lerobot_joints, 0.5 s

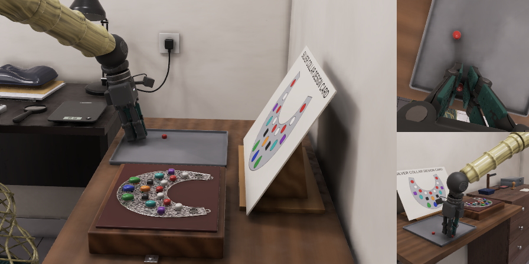R joints 128 26 55 119 -82 -57 75, 654 -8 871, 25 4 -97, 17 -99 0, 13. Torso joints 484. Base. Camera 1123 -1292 1380, -21 91 -35, 97 23 1
{"j1.pos": 127.8, "j2.pos": 26.4, "j3.pos": 54.6, "j4.pos": 119.4, "j5.pos": -81.6, "j6.pos": -56.9, "j7.pos": 74.7, "grip.pos": 11, "t1.pos": 484.4, "forward.pos": 0.0, "left.pos": 0.0, "turn_left.pos": 0.0}

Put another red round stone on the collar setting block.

{"j1.pos": 129.6, "j2.pos": 31.2, "j3.pos": 55.6, "j4.pos": 115.0, "j5.pos": -76.8, "j6.pos": -60.9, "j7.pos": 64.6, "grip.pos": 7, "t1.pos": 484.3, "forward.pos": 0.0, "left.pos": 0.0, "turn_left.pos": 0.0}
